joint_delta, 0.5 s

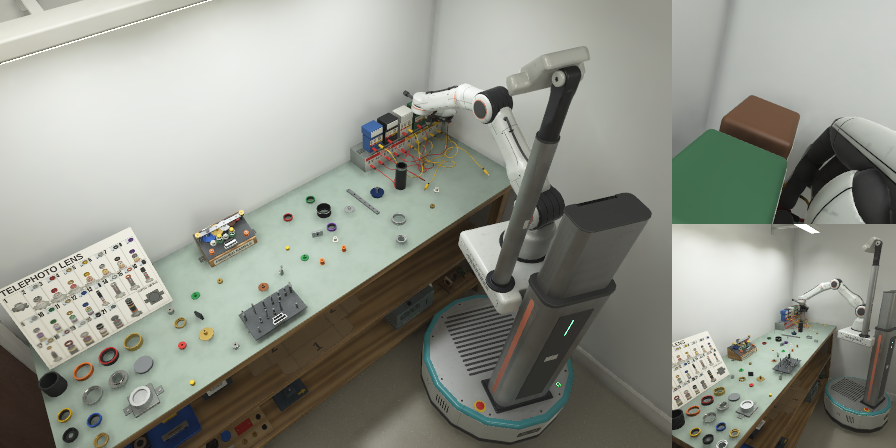R joints -13 46 76 -80 61 109, 849 9 930, 35 -8 -93, 34 -92 21, 0, tips 25 54 154, 26 80 157, 9 64 89, -14 61 80, -32 59 73. Torso joints 515. Base. Camera -786 791 2110, 69 -11 -72, -23 -97 -7

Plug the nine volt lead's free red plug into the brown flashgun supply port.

R498512478504506488500t504522487i505479487m500499500r499500500l501500500 B500500500
